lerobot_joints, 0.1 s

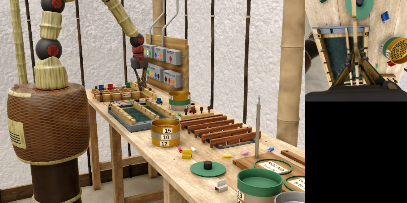R joints 11 10 40 95 -1 30 102, 552 -106 150, 7 -2 -100, 92 -38 8, 9. Torso joints 306. Base. Camera -895 -1664 605, 68 69 -25, 71 -71 -3
{"j1.pos": 11.3, "j2.pos": 10.4, "j3.pos": 40.1, "j4.pos": 95.2, "j5.pos": -0.9, "j6.pos": 29.6, "j7.pos": 101.8, "grip.pos": 7, "t1.pos": 306.1, "forward.pos": 0.0, "left.pos": 0.0, "turn_left.pos": 0.0}

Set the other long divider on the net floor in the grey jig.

{"j1.pos": 16.6, "j2.pos": 5.9, "j3.pos": 41.8, "j4.pos": 101.4, "j5.pos": 0.0, "j6.pos": 28.6, "j7.pos": 95.8, "grip.pos": 0, "t1.pos": 306.1, "forward.pos": 0.0, "left.pos": 0.1, "turn_left.pos": 0.0}
